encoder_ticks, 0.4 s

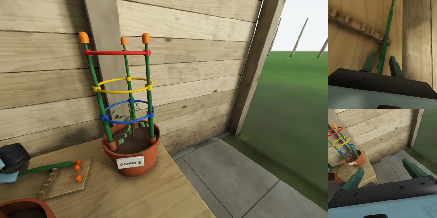R joints 80 91 53 123 -60 109 35, 235 -396 1202, 88 21 -43, 24 -97 2, 110. L joints 105 74 -86 80 42 -75 -38, 520 699 697, 12 67 -73, 82 35 45, 41. Torso joints 251. Base. Head 6 26. Camera 251 9 1182, 89 9 -44, 10 -100 0
2957,3082,2655,3449,1365,3286,2449,110,3239,2891,1066,2962,2526,1198,1611,41,251,0,0,2048,2113,2348

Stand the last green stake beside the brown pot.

2957,3082,2655,3448,1365,3286,2449,110,3238,2888,1066,2960,2525,1200,1612,0,251,0,0,2048,2112,2348
